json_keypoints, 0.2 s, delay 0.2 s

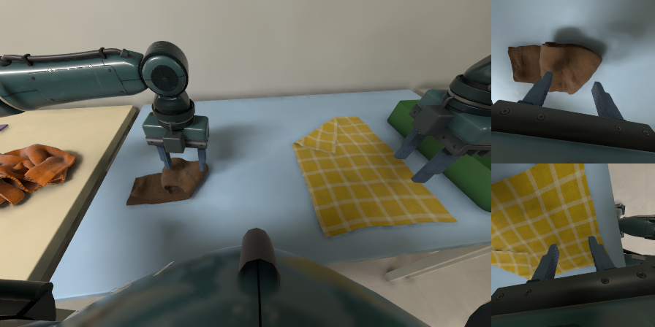R 356 -299 928, -1 0 -100, -100 -1 1, 50. L 386 159 871, -1 11 -99, 7 -99 -11, 66. Base. Head 3 47. Camera 109 4 1178, 68 4 -73, 5 -100 0
{"right": {"points": [357.8, -299.2, 1048.0, 391.3, -298.4, 927.6, 321.2, -298.8, 928.5]}, "left": {"points": [387.2, 145.8, 990.2, 389.5, 116.0, 866.2, 383.2, 201.7, 875.7]}, "base": [0.0, 0.0, 0.000], "head": [0.052, 0.819]}

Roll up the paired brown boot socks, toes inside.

{"right": {"points": [357.7, -299.1, 1048.2, 391.3, -298.2, 927.8, 321.2, -298.7, 928.7]}, "left": {"points": [391.2, 127.6, 947.0, 390.7, 106.4, 821.2, 389.0, 191.4, 836.6]}}
